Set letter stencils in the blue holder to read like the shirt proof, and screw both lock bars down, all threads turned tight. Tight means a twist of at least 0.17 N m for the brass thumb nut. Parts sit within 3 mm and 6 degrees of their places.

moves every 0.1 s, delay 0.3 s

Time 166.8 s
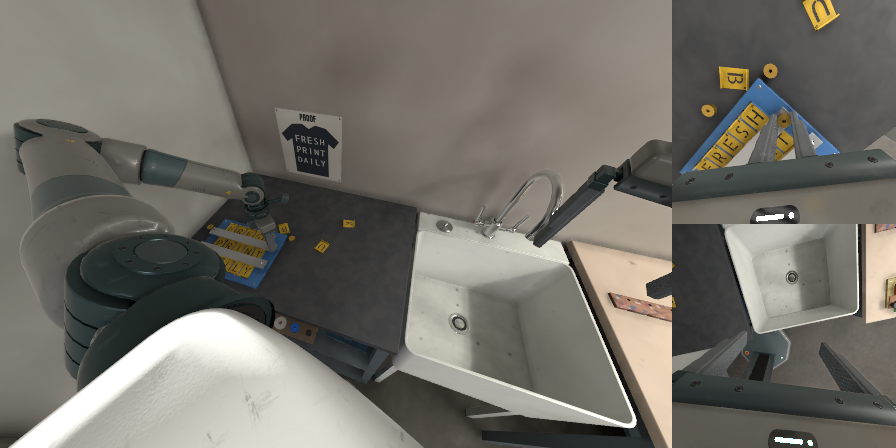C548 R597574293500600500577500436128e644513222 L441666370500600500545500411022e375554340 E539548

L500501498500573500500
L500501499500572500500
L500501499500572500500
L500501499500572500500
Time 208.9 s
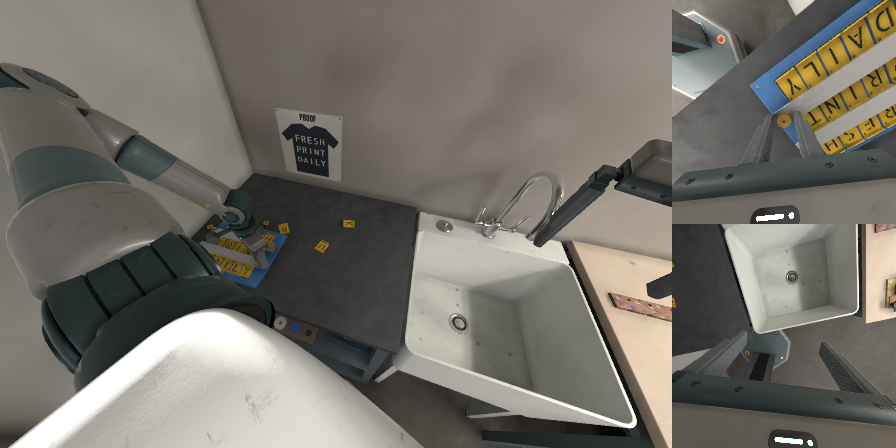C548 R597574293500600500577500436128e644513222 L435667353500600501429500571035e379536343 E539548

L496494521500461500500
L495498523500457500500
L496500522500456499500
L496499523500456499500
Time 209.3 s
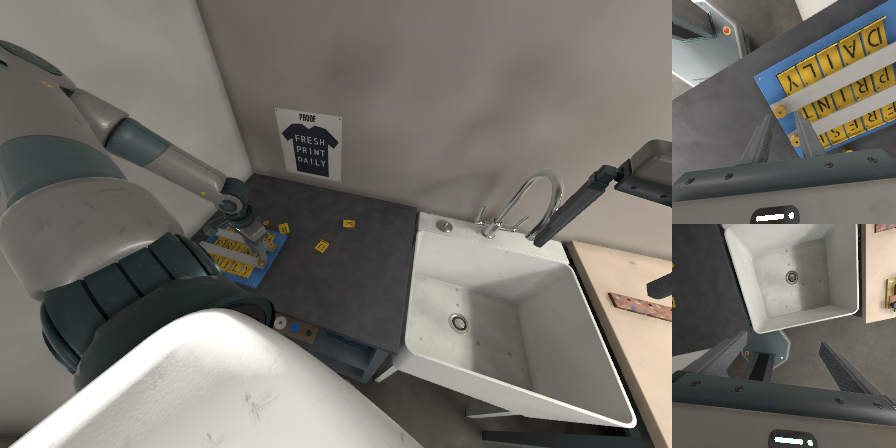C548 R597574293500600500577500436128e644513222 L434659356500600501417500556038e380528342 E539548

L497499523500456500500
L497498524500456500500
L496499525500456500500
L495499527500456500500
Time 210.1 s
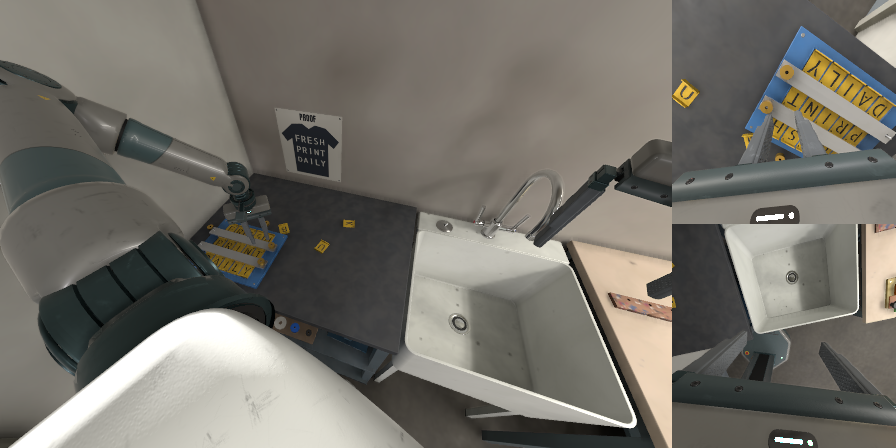C548 R597574293500600500577500436128e644513222 L432659373500600500409500459038e378534341 E539548

L496498526501456500500
L496499526500456500500
L496499525500456500500
L495499525500456500500
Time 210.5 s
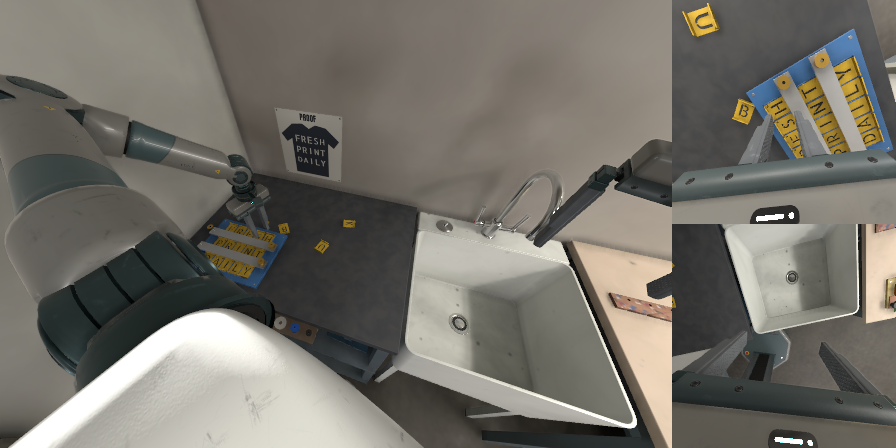C548 R597574293500600500577500436128e644513222 L431659382500600500441500419038e377538341 E539548

L496498524501456500500
L496498522501456500500
L497498520500456500500
L497499518500456500500
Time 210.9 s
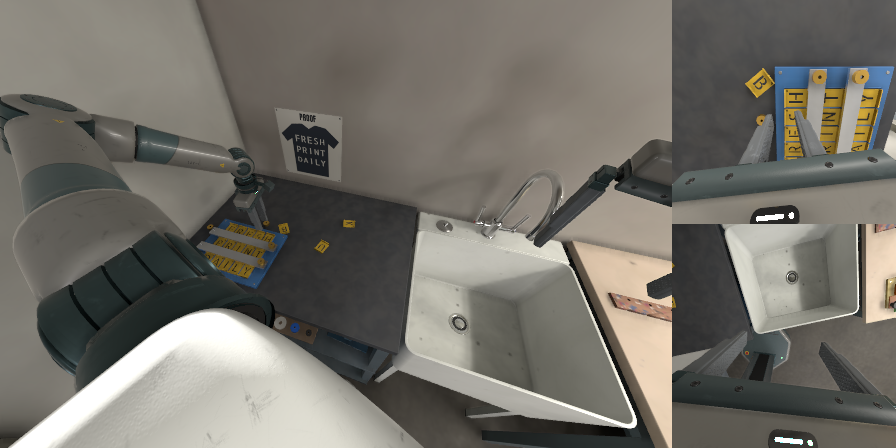C548 R597574293500600500577500436128e644513221 L429659391500600500488500401038e377545341 E539548

L497500516500456500500
L497502515501456500500
L497506512500456500500
L499510509500458500500
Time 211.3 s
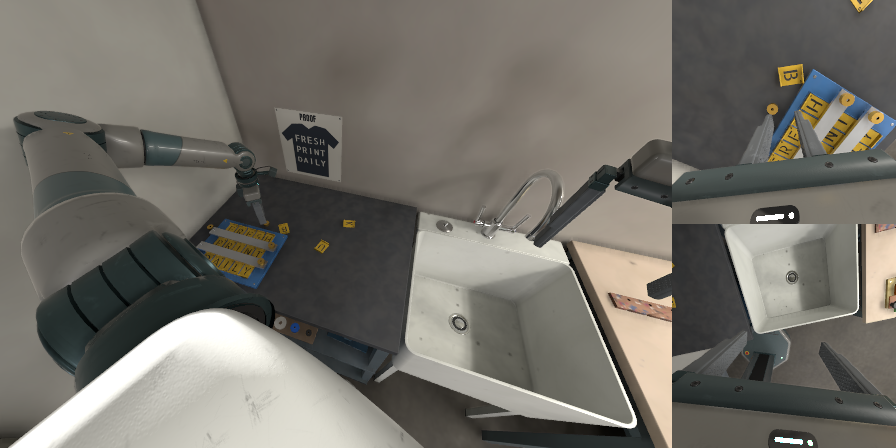C548 R597574293500600500577500436128e644513222 L428659398500600500539500408038e377551342 E539548

L499509504500470500500
L500505501
hold
hold
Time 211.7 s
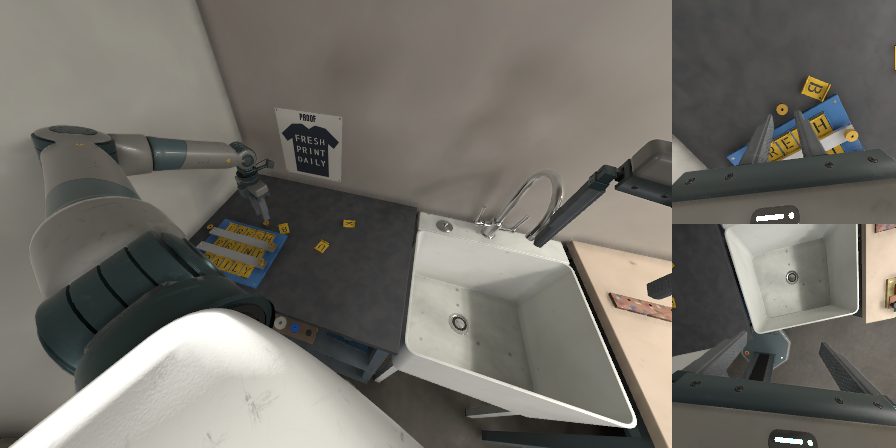C548 R597574293500600500577500436128e644513221 L428662403501600499578499438038e378558343 E539548

hold
hold
L500506500500498500500
L500514500500496500500
L501521500500495500500
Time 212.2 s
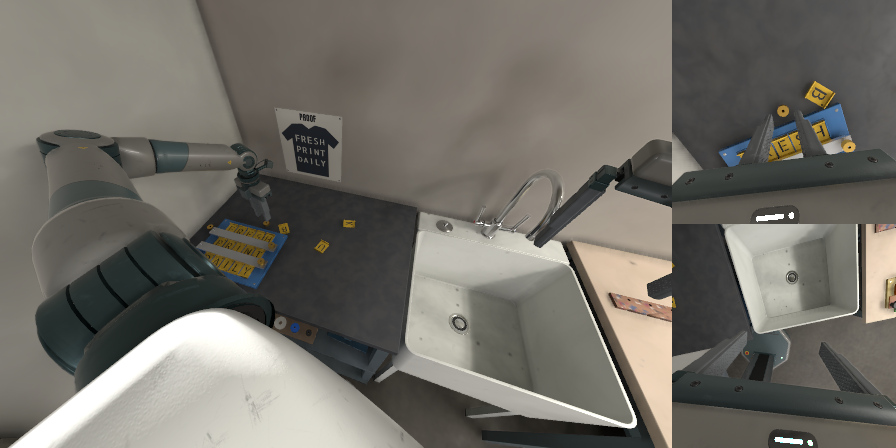C548 R597574293500600500577500436128e644513221 L428663403501600500583499445038e378559343 E539548

L501522500501495500500
L501520500
L501517499
L500512499500499501500
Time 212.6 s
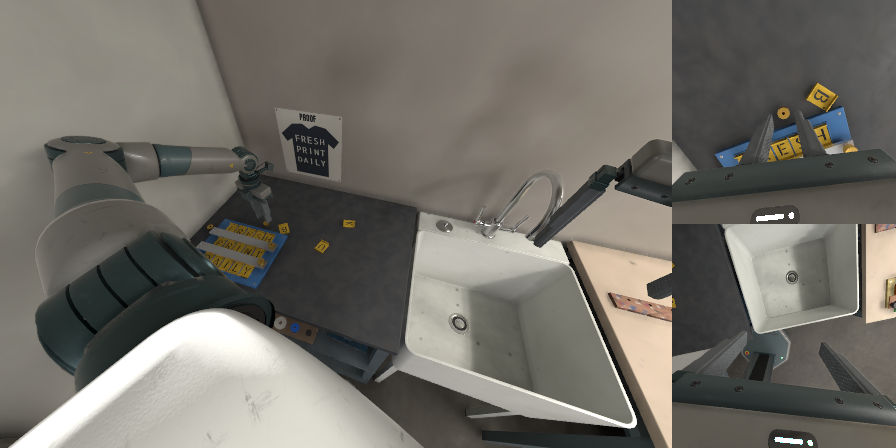C548 R597574293500600500577500436128e644513222 L428667403501600500585499447038e379563343 E539548

L500509499
hold
hold
hold
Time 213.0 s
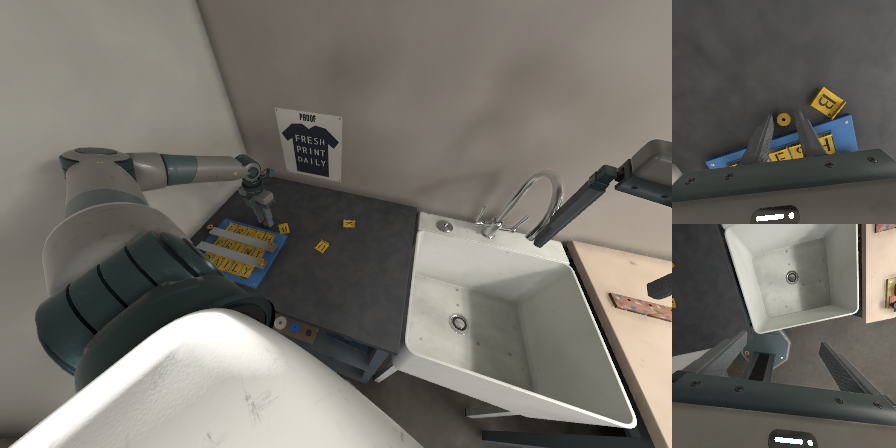C548 R597574293500600500577500436128e644513221 L428673404500600500586500450038e380569343 E539548

L500499498500500500478
hold
hold
hold
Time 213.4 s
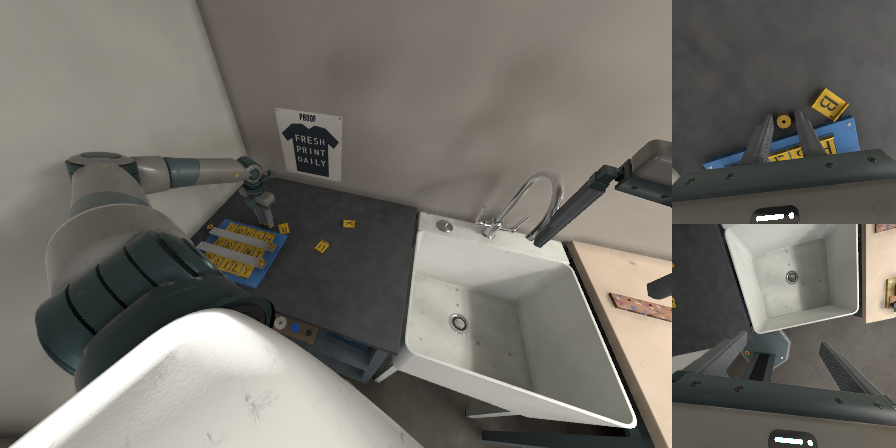C548 R597574293500600500577500436128e644513221 L428675404500600500587500450038e380571343 E539548

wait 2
L500484499501500500490
L499470498501499500500
L494461497500493500500
L487463494500486499500
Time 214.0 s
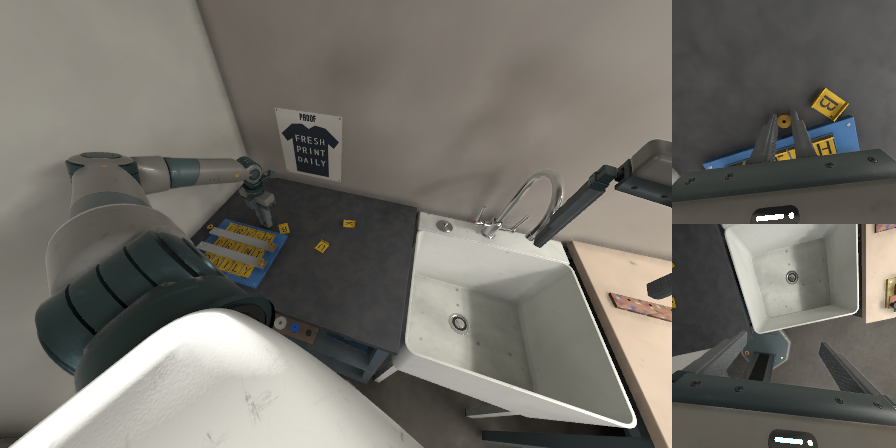C548 R597574293500600500577500436128e644513222 L428675404500600500587500450023e380571343 E539548

L472471490500475499500
L456480485500467500500
L444489481499462500500
L436494479499460500500
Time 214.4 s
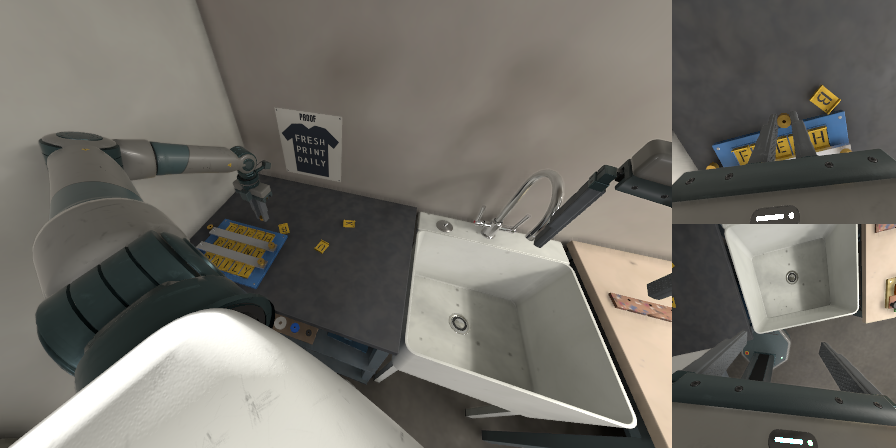C548 R597574293500600500577500436128e644513221 L425664403500600501591500459023e378560343 E539548

L432496479500459500500
L432497479500459500500
L437498480500459500500
L444499482500460501500
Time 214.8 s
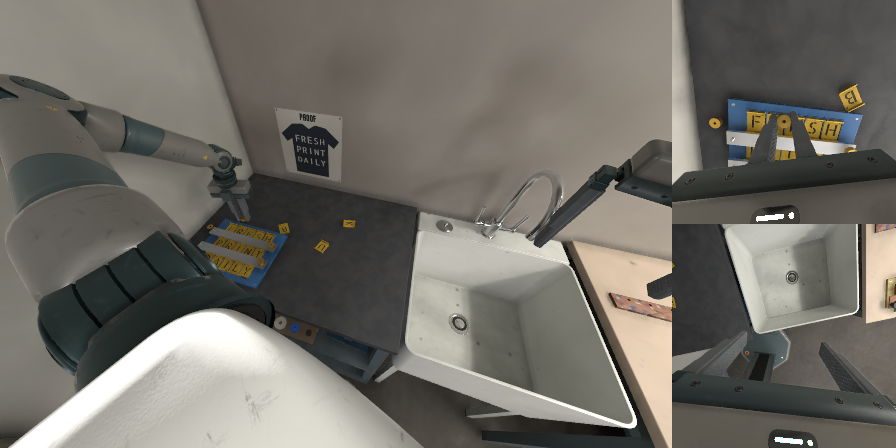C548 R597574293500600500577500436128e644513222 L407660398501600500600499501023e377538341 E539548

L457503486500464501500
L470507489500470501500
L483507493500481501500
hold
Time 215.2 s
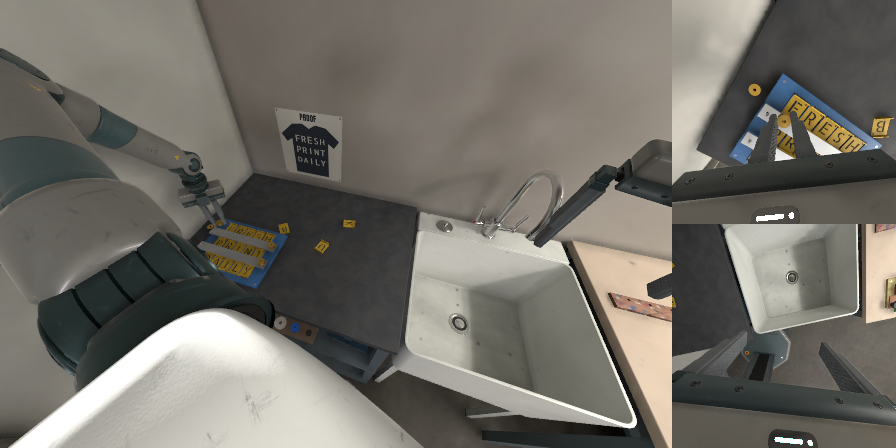C548 R597574293500600500577500436128e644513222 L387660392501600500589499546023e377527338 E539548

hold
hold
L500498498500500500500
L500498499
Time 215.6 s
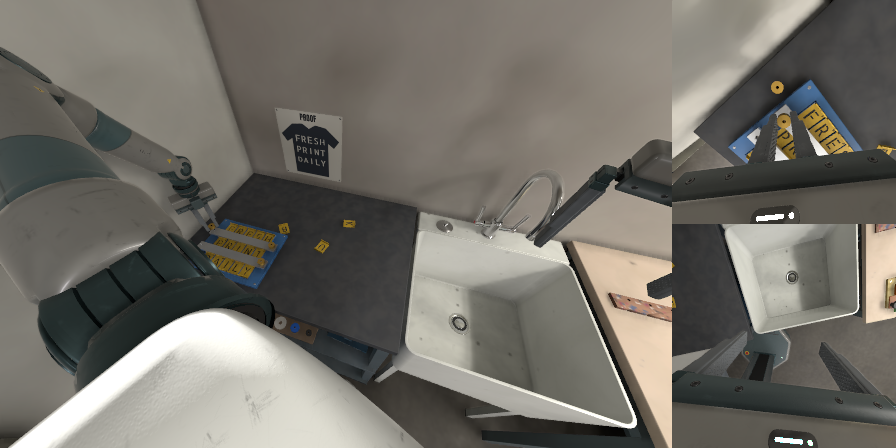C548 R597574293500600500577500436128e644513221 L381663390500600500577500564023e377527338 E539548

hold
L500499499
L501501499
L501503499
L501505499
L501505499
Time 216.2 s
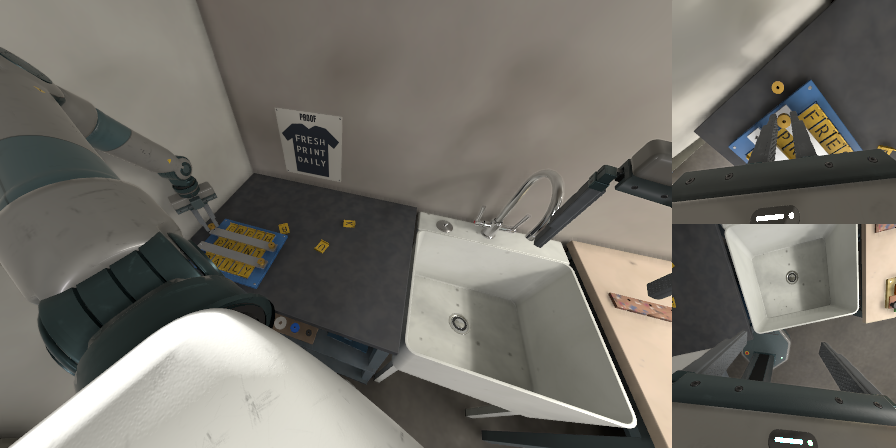C548 R597574293500600500577500436128e644513221 L381663390500600500576500565023e377527338 E539548

L501506499
L500506499
L500505499
hold
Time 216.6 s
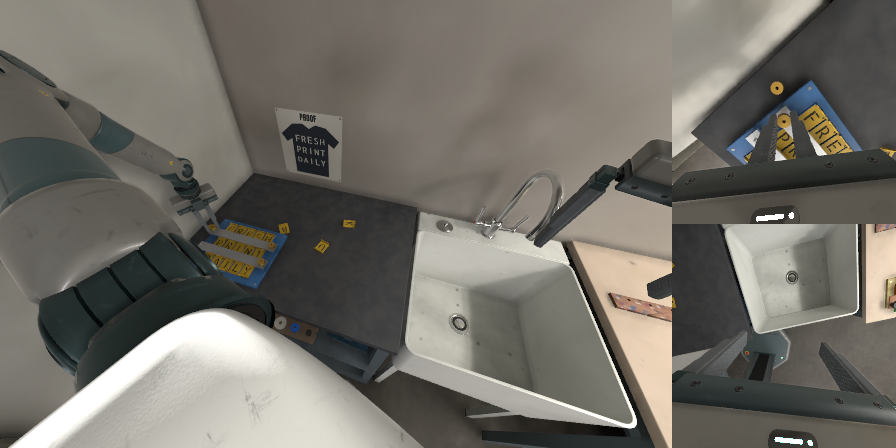C548 R597574293500600500577500436128e644513221 L381665390500600500576500565023e377529338 E539548

hold
L500500498500521500500
L500500498500543500500
L500500498500561500500
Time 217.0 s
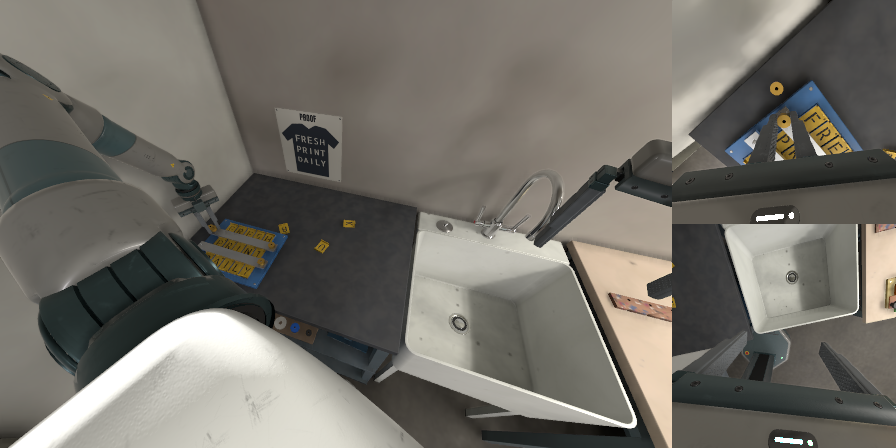C548 R597574293500600500577500436128e644513222 L381666390500600500576500565023e377530339 E539548

L500500498500567500500
L500500498500568500500
L500500498500568500500
L500500498500568500500
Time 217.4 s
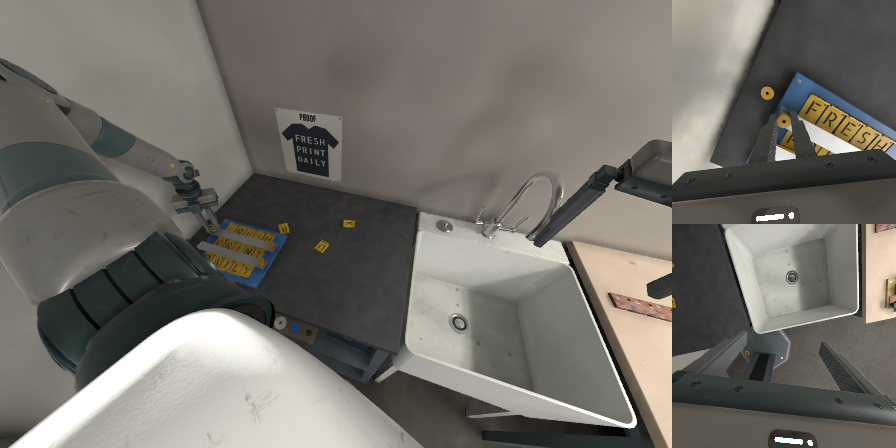C548 R597574293500600500577500436128e644513222 L381666390500600500597500523023e376531338 E539548

L500500498500569500500
L500500498500569500500
L500500498500569500500
L499500499500569500500
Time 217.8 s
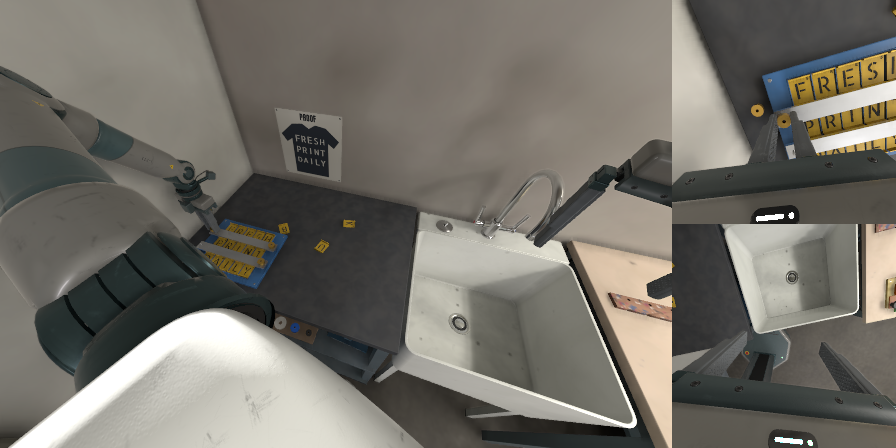C548 R597574293500600500577500436128e644513222 L381666390500600500585500448023e374533336 E539548

L499500499500569500500
L499500499500568500500
L499500499500568500500
L499500499500568500500
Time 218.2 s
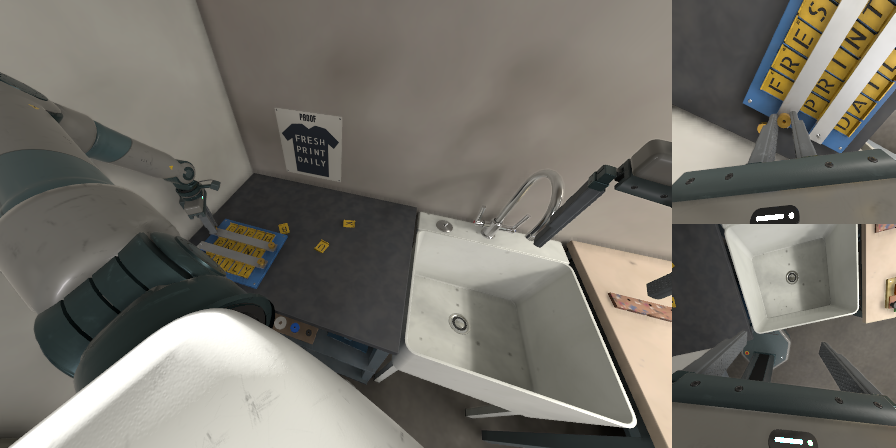C548 R597574293500600500577500436128e644513222 L381666390500600500523500403023e373534335 E539548

L499500499501569500500
L499500499501569500500
L499500499501569500500
L499500500501569500500
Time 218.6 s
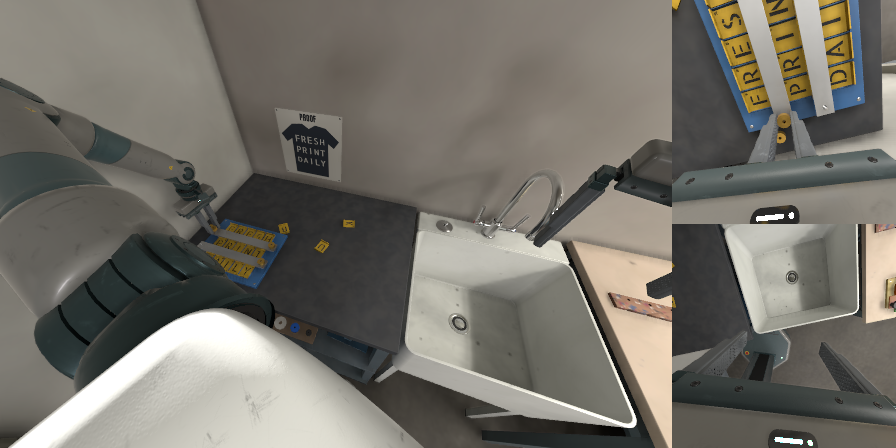C548 R597574293500600500577500436128e644513222 L381666390500600500448500415023e372535334 E539548

L500500500501565500500
L500500500501546500500
L500500500501521500513
L500500500500487500500
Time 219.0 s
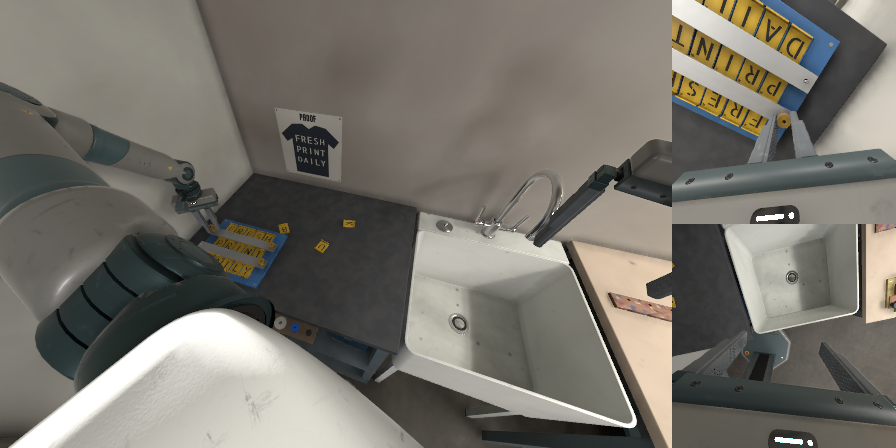C548 R597574293500600500577500436128e644513222 L381666390500600500403500477023e371536333 E539548

L500500499500459500500
L500498499500440500500e500501500
L500497498501432500500
L500498498500430500500
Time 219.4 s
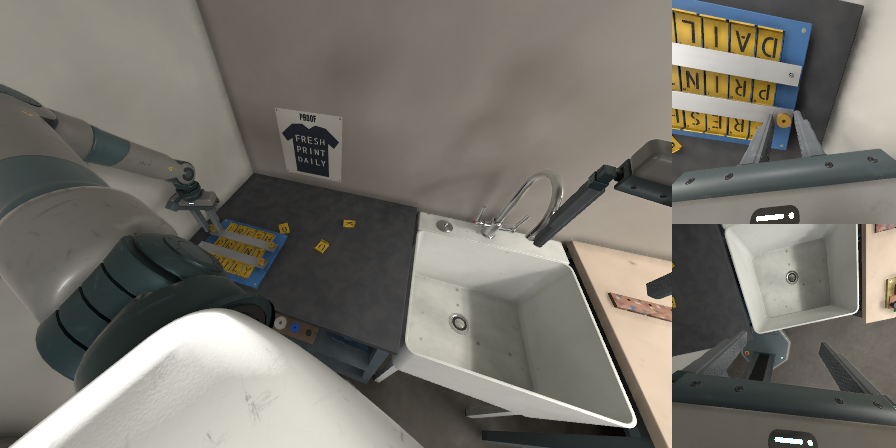C548 R597574293500600500577500436128e644513222 L381667390500600500400500495036e371536333 E539548

L500498498500429500500
L500499499500429500500
L500499499500430500500
L500499499500430500500
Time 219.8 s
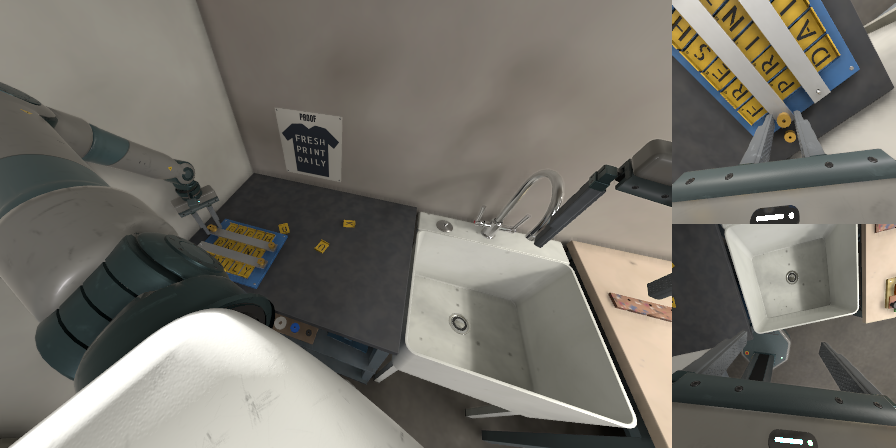C548 R597574293500600500577500436128e644513222 L381666390500600500431500427036e371536333 E539548

L500499498500430500500
L500498499501429500500
L500498499501429500500
L501498499500429500500
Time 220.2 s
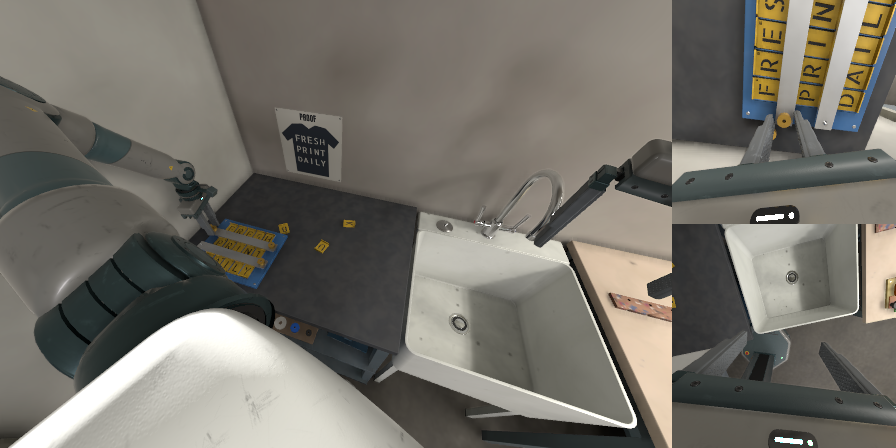C548 R597574293500600500577500436128e644513221 L381667390500600500506500400036e372535334 E539548

L500499498500430499500
L500499499500430500500
L500499499500430500500
L500498499500429500500
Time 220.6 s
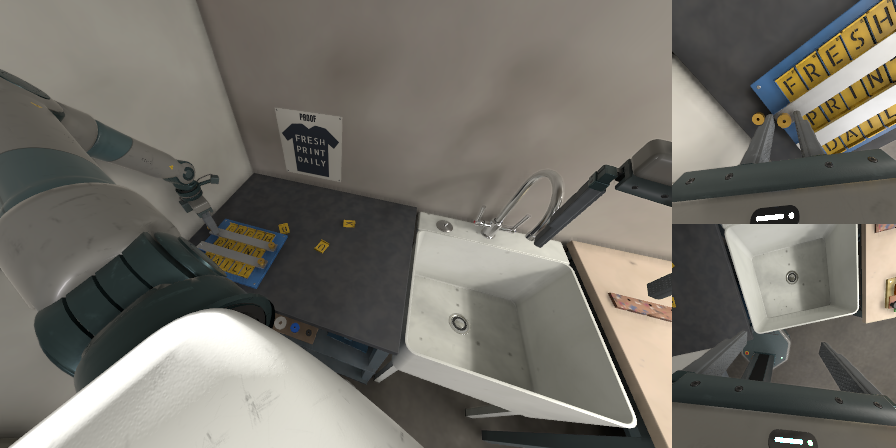C548 R597574293500600500577500436128e644513222 L381666390500600500577500436036e374533336 E539548

L500498498500433500500e503498503
L500498498501452500500
L501499499501474500500
hold
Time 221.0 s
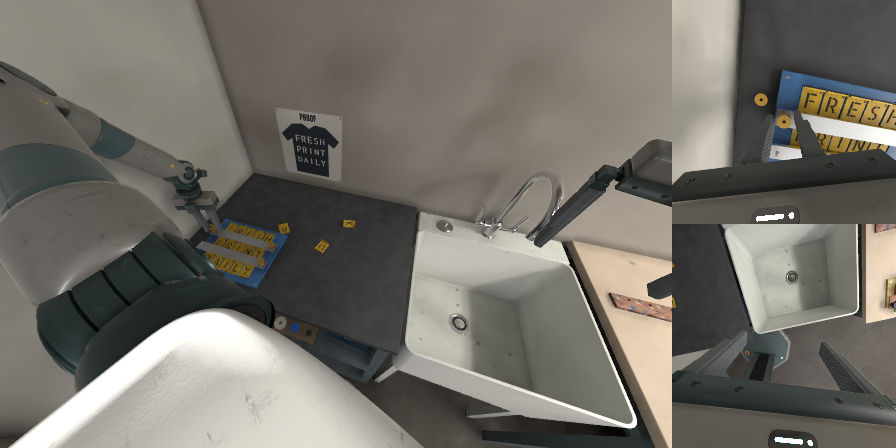C548 R597574293500600500577500436128e644513221 L381667390500600500599500512036e375532338 E539548

L500499499500498500480
L500499498
hold
hold
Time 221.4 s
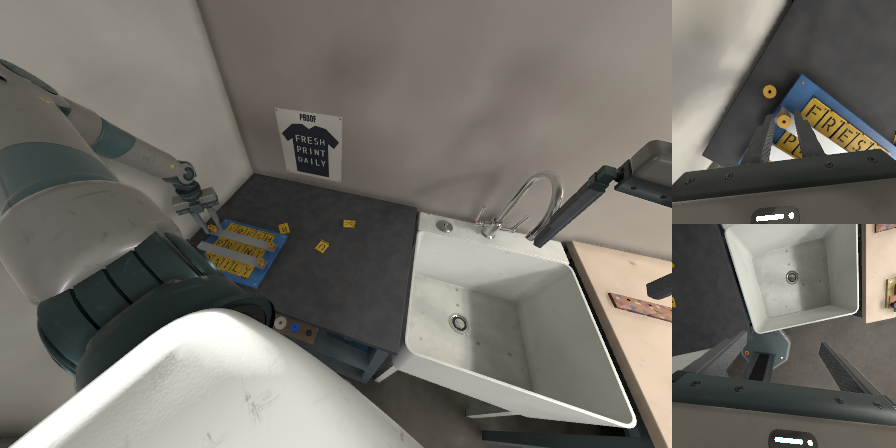C548 R597574293500600500577500436128e644513222 L381667390500600501590500543036e376531338 E539548

hold
L500499498500500500490
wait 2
L500499498500523500500
L500499498500545500500
L500499498500563500500
L500499498500569500500
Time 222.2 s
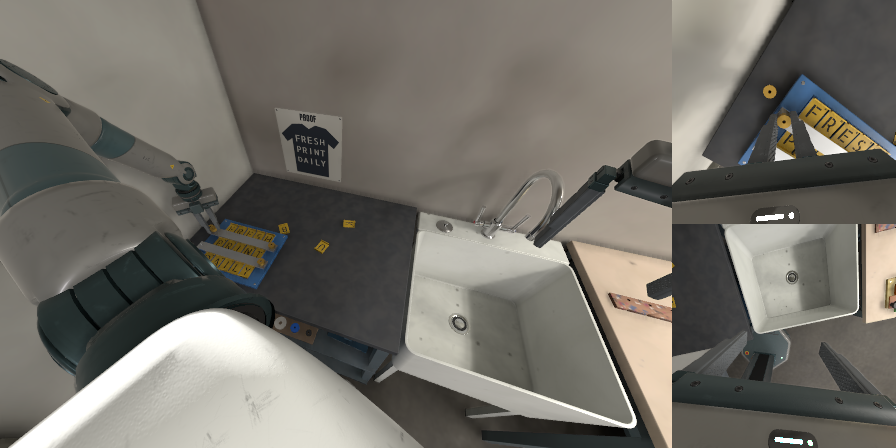C548 R597574293500600500577500436128e644513221 L381667390500600500591500542023e376531338 E539548

L500499498500571500500
L500499498500571500500
L500499498500571501500
L499498498500571501500
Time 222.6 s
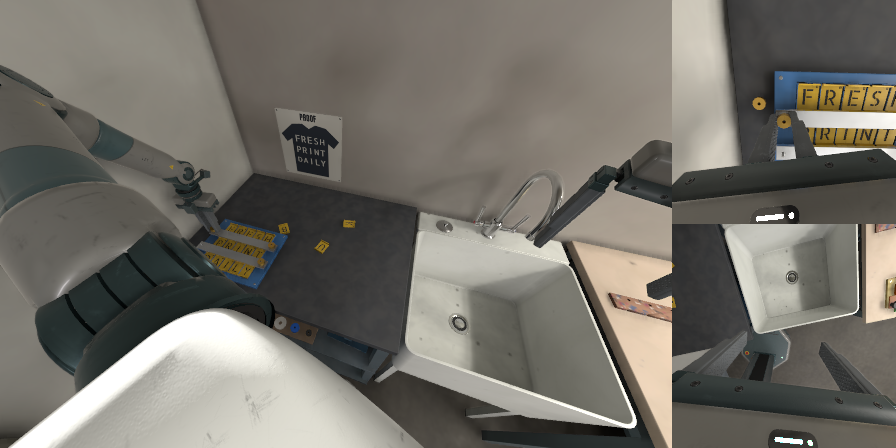C548 R597574293500600500577500436128e644513221 L381667390500600500597500475023e375533337 E539548

L499498498501571500500
L499498499501571500500
L499498499501571500500
L499498499501571501500
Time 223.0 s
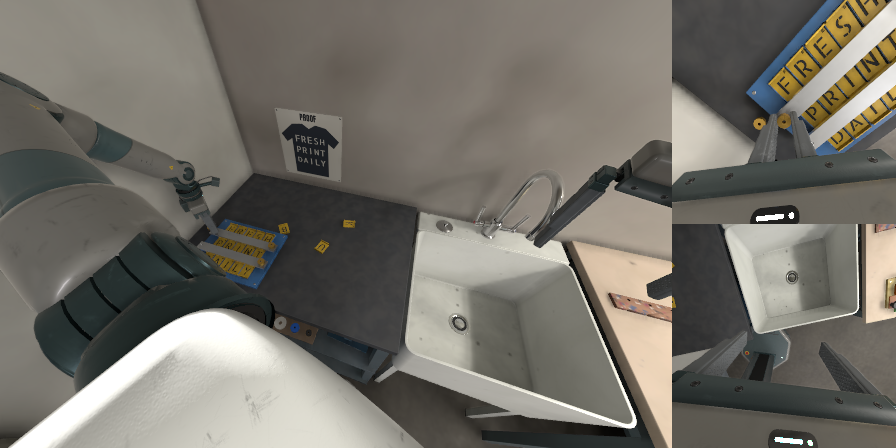C548 R597574293500600500577500436128e644513221 L381667390500600500547500412023e373534335 E539548

L499498499501571500500
L499498499501571500500
L499498499501571500500
L499498500501571500500
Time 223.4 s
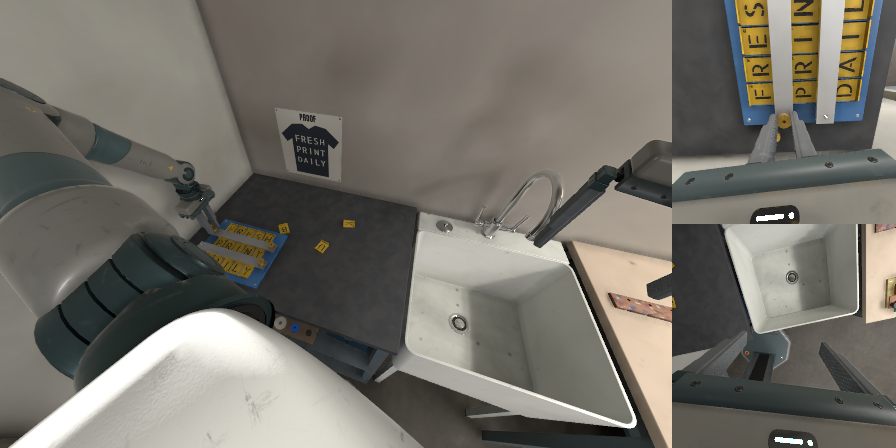C548 R597574293500600500577500436128e644513221 L381667390500600500468500405023e372535334 E539548

L499498500501571500500
L499498500501567500500
L500498500501548500500
L500498500501522500512
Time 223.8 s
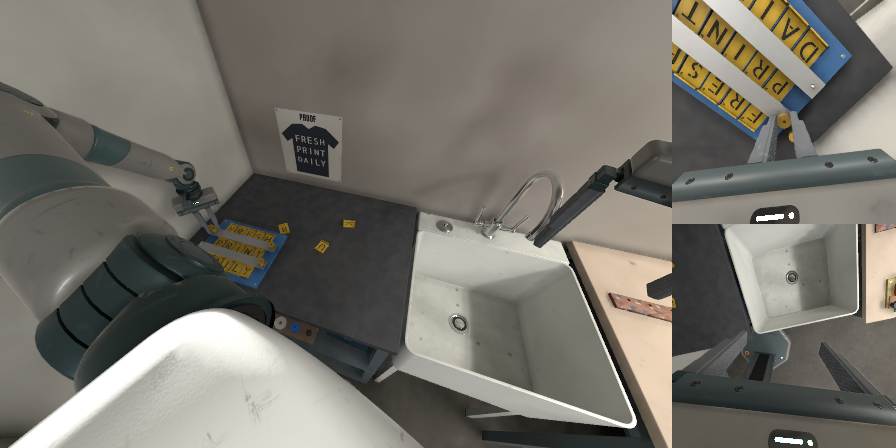C548 R597574293500600500577500436128e644513222 L381667390500600499409500459023e371536333 E539548

L500498500501487499500
L500498499501460499500
L500499499500442500500e501501501
L501499499500435500500
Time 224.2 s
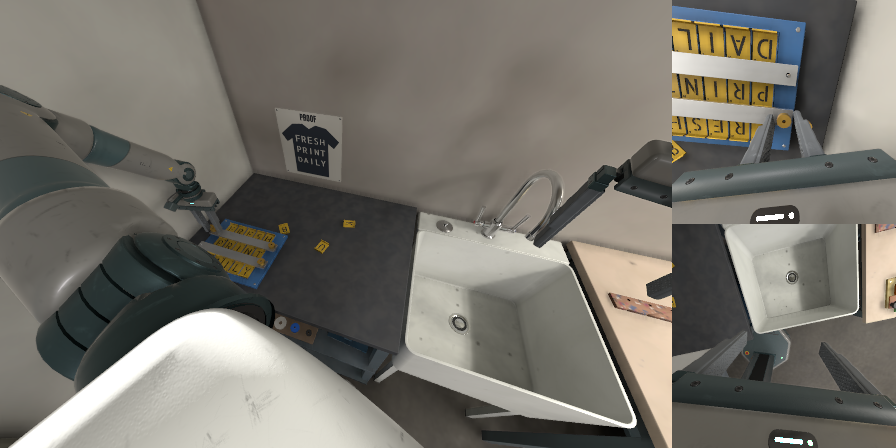C548 R597574293500600500577500436128e644513222 L381667390500600500400500507035e371537333 E539548

L501499499500432500500
L500498498500432500500
L500498498500432500500
L500498498500432500500
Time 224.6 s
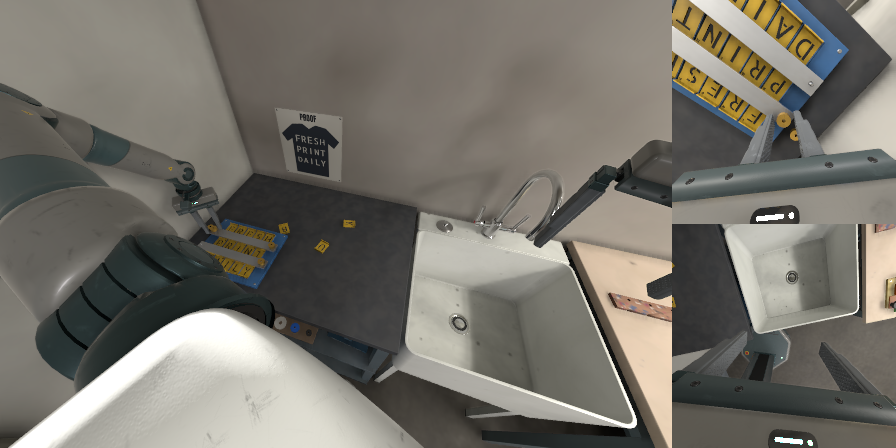C548 R597574293500600500577500436128e644513222 L381667390500600500416500447035e371536333 E539548

L501499499500432499500
L500499499500432499500
L500499499500432500500
L500498499500432500500
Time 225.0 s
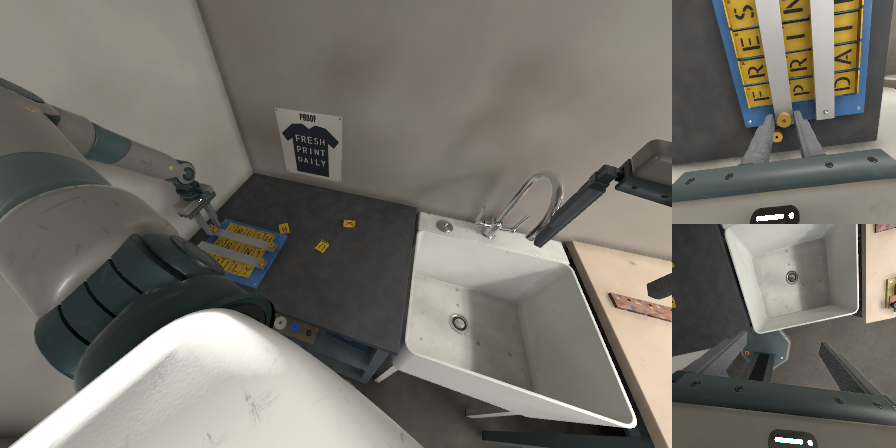C548 R597574293500600500577500436128e644513222 L381667390500600500478500402035e372535334 E539548

L500498499500432500500e502499502
L500498498500432500500
L500499499500432500500
L500499499500435500500
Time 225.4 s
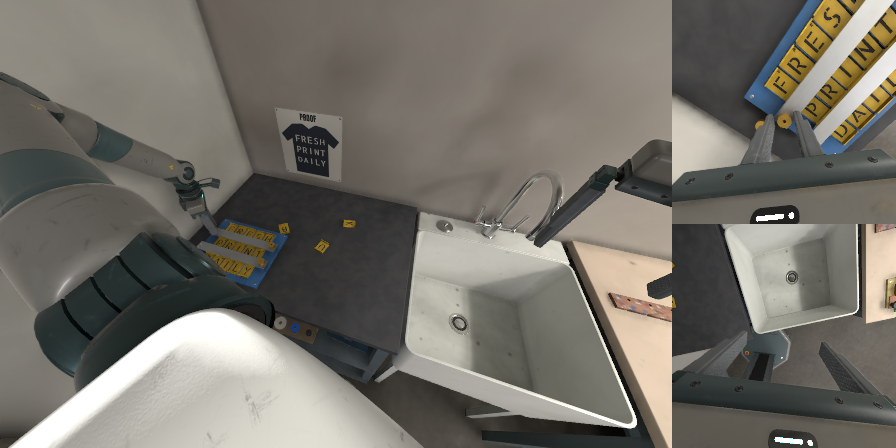C548 R597574293500600500577500436128e644513221 L381667390500600500554500416035e373534335 E539548

L500499499500454500500
L500498499501475500500
hold
L500498498500498500481
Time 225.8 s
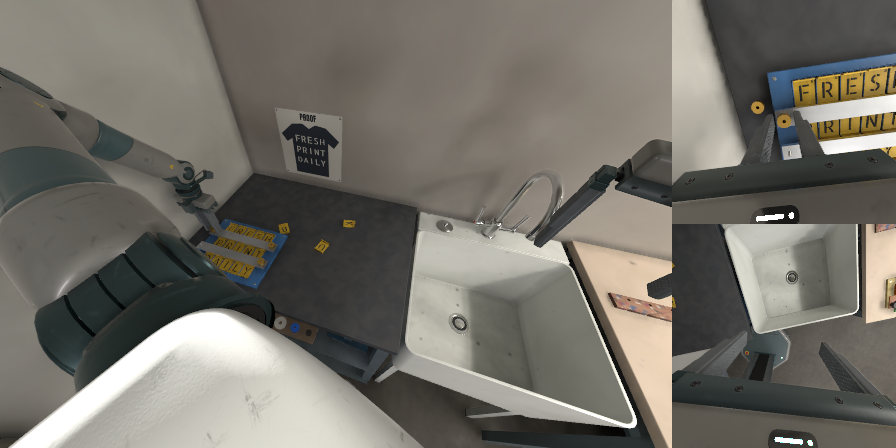C548 R597574293500600500577500436128e644513222 L381667390501600500597499476035e374533336 E539548

L500499498
hold
hold
hold
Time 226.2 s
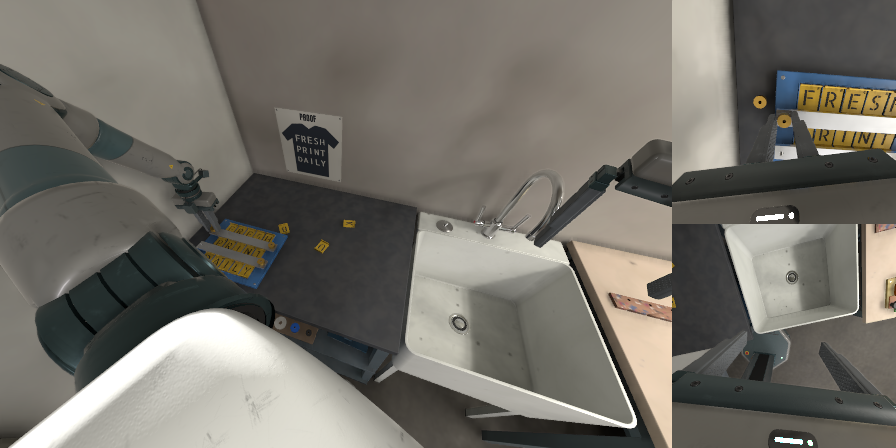C548 R597574293500600500577500436128e644513222 L381666390501600500599500490023e375532337 E539548

hold
L500499499500522500490
L500499499500544500500
L500499499500561501500
L500499499501566501500
L500499499501568500500
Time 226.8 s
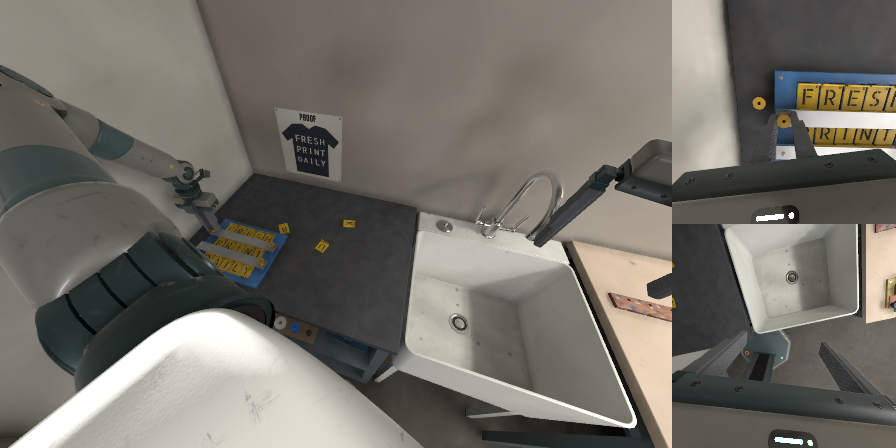C548 R597574293500600500577500436128e644513222 L381666390501600500598499478023e375532337 E539548

L500499499501568500500
L499499499501568500500
L499499499501568500500
L499499499501568500500
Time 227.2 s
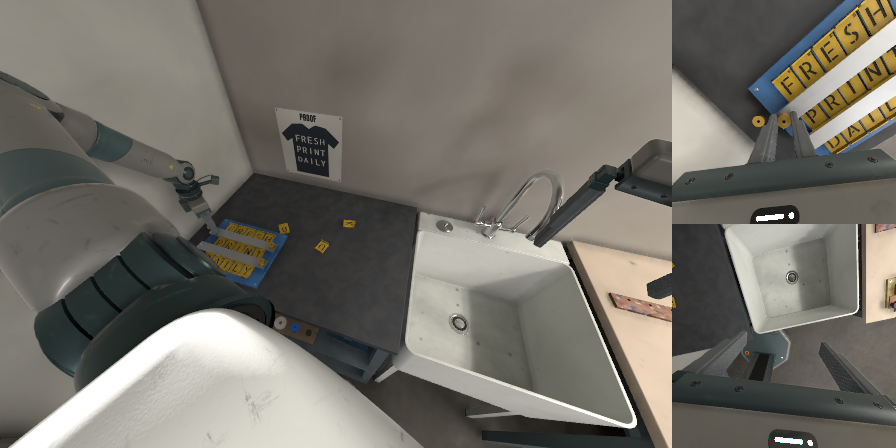C548 R597574293500600500577500436128e644513222 L381666390500600500556500417023e373534335 E539548

L500499499501568500500
L500499499501568500500
L500499499501569500500
L500499499501569500500
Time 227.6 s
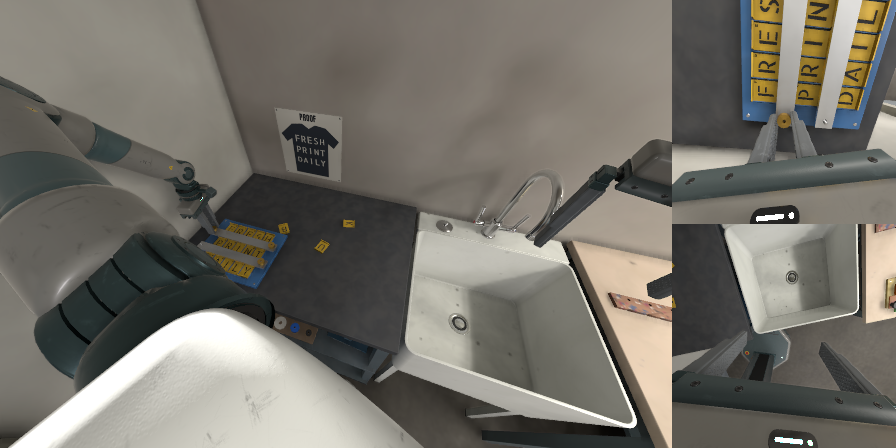C548 R597574293500600500577500436128e644513222 L381667390500600500482500402023e372535335 E539548

L500499499501568500500
L500499499501568500500
L500499499501564500500
L500499499501546500500
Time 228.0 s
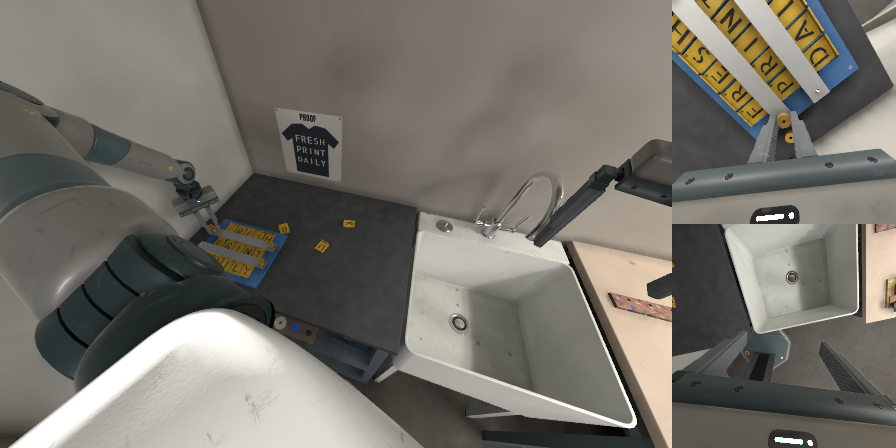C548 R597574293500600500577500436128e644513222 L381667390500600500417500444023e371536334 E539548

L500499499501521500512
L500499499500487500500
L500499499500460500500
L500498499500442500500e500503501
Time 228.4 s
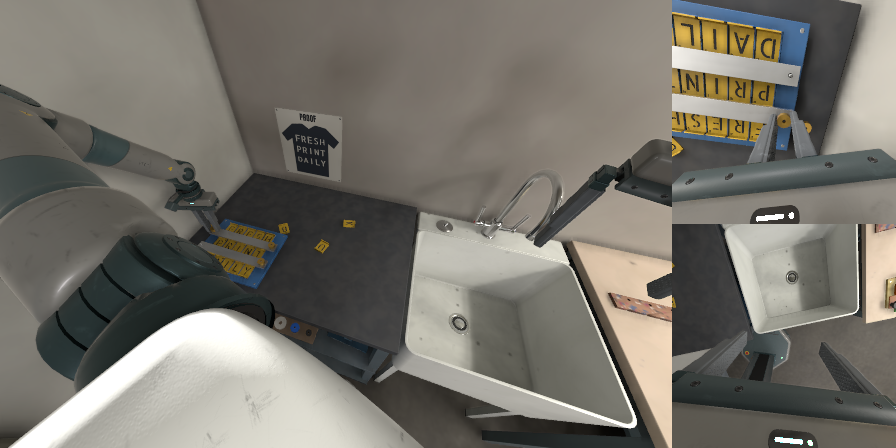C548 R597574293500600500577500436128e644513222 L381667390500600500400500507023e371536333 E539548

L500498499501435500500
L500498499501433500500
L500499498500432499500
L501499499500432499500
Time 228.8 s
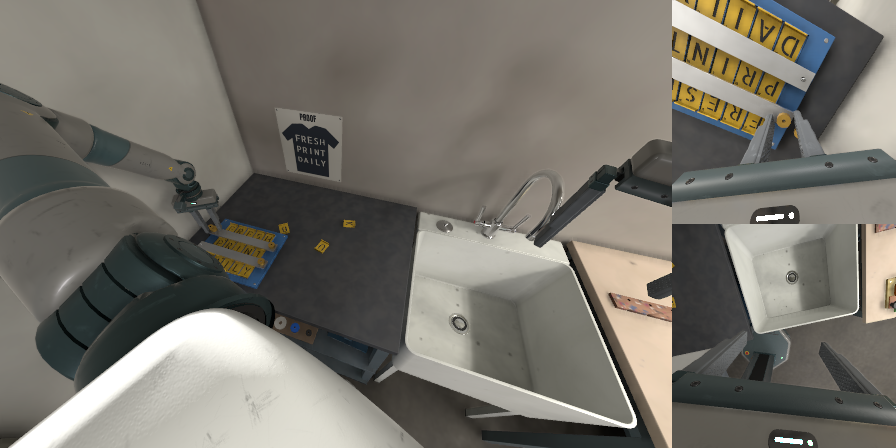C548 R597574293500600500577500436128e644513221 L381667390500600500407500464035e371536333 E539548

L500499499500432499500
L500498499500432500500
L500498499500432500500
L500498498500432500500
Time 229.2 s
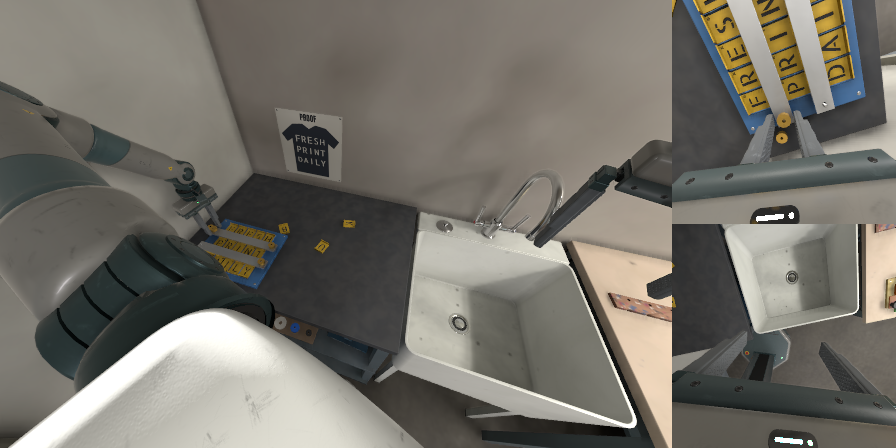C548 R597574293500600500577500436128e644513222 L381667390500600500459500409035e371536334 E539548

L501499499500432500500
L500499498500432500500
L500499499500432500500
L500498498500432500500
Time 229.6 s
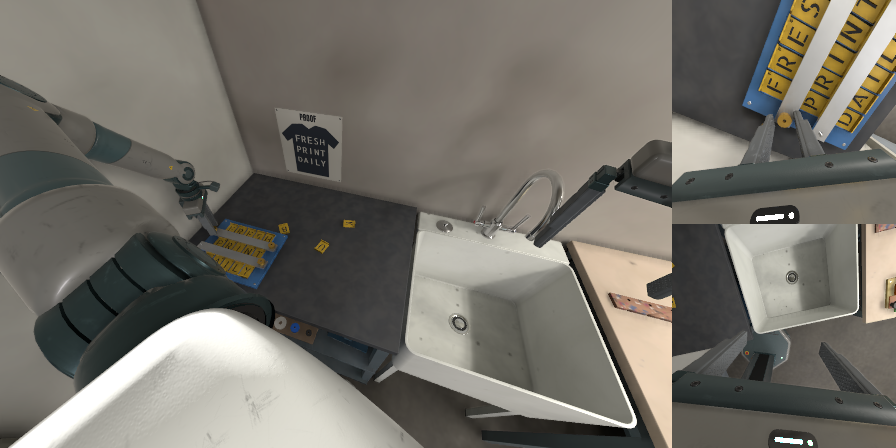C548 R597574293500600500577500436128e644513222 L381667390500600500535500406035e373534335 E539548

L500498499500435500500
L500498499500453500500
hold
hold
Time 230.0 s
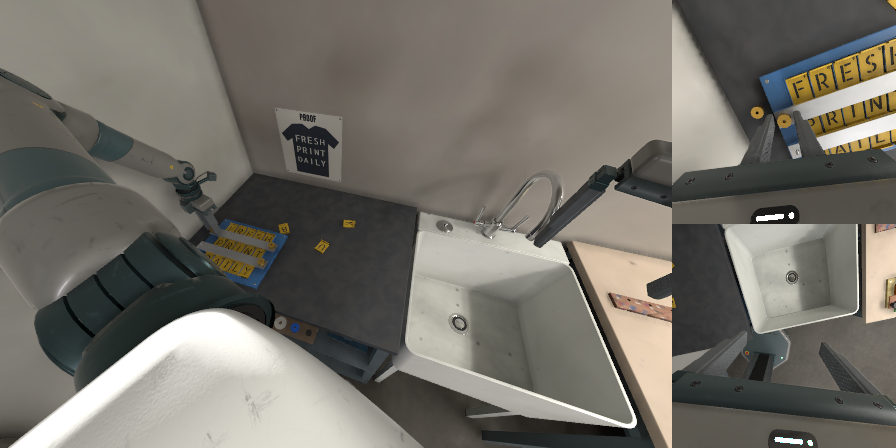C548 R597574293500600500577500436128e644513222 L381667390500600500591500459035e374533336 E539548

L500499498501498500481
hold
hold
hold
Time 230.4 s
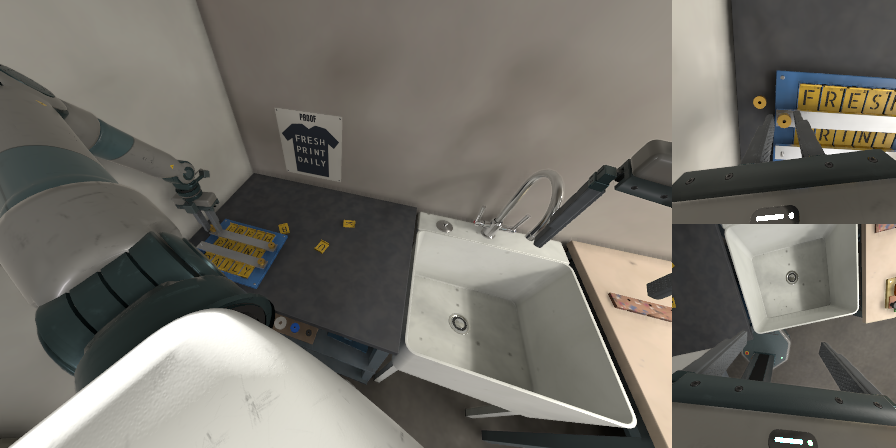C548 R597574293500600500577500436128e644513222 L381667390500600500599500489035e375532337 E539548

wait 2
L500499498500522500490
L500499498500544500500
L500499498500561501500
L500499498500566501500
